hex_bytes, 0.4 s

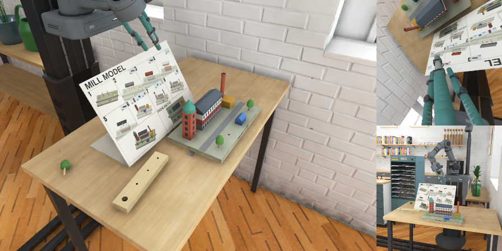R -124 343 900, 34 87 36, -24 45 -86, 44. Base. Camera 650, 0 61 79, 100 0 0

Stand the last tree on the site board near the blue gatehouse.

75791D66B8179C4B11A7F800800800
